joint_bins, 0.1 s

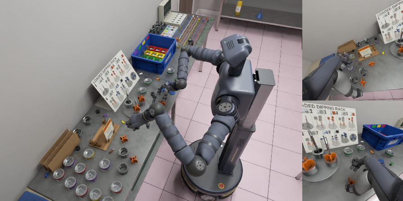R joints 76 35 -102 126 29 -100 158, 484 -111 104, 37 30 -88, 58 -81 -3, 47, tips 15 16 125, 24 78 125, 6 79 125, -10 40 66, -21 39 60. L joints 66 68 -41 114 69 -88 45, 520 329 313, 1 -10 -100, -100 -10 0, 80, tips 15 1 124, 23 -94 125, 6 -94 125, -10 -40 66, -21 -39 59. Torso joints 720. Base. Camera 263 1006 1305, 17 -65 -74, -98 -22 -4

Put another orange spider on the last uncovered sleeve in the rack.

125 128 126 126 124 129 129 126 128 128 128 128 128 128 128 128 128 128 128 128 128 128 128 128 128 128 128 128 128 128 214 128 128 128 128 128 128 128 128 128 128 128 128 128 128 128 128 128 128 128
